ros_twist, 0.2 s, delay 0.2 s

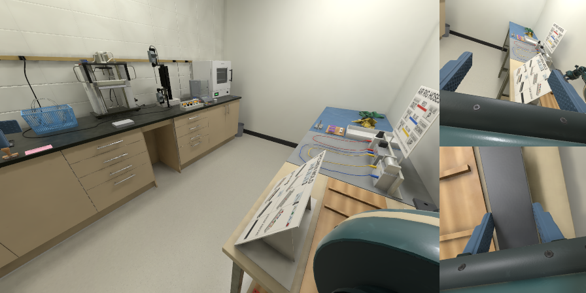R 28 -792 104, 20 -45 -87, -93 -38 -2, 56. L 412 138 487, 34 -94 -7, -93 -35 13, 110. Base. Camera 110 -43 567, 78 -40 -49, -46 -89 0

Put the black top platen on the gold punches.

right_twist: {linear: {x: 0.009, y: 0.001, z: -0.020}, angular: {x: -0.01, y: 0.06, z: 0.00}}
right_gripper: {position: 0.045}
left_twist: {linear: {x: 0.000, y: 0.000, z: 0.000}, angular: {x: 0.00, y: 0.00, z: 0.00}}
left_gripper: {position: 0.110}
cmd_vel: {linear: {x: 0.000, y: 0.000}, angular: {z: 0.00}}
